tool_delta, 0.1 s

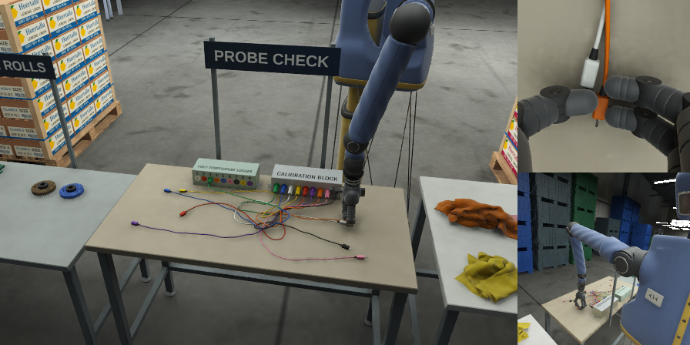R 353 1113 1397, 3 100 0, 12 0 99, 6, tips 0 -17 158, 15 10 160, -15 12 160. Base. Camera 1123, 0 54 84, 100 0 0

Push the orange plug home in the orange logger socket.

R500500501500500500494t500504499i500500500m500497499
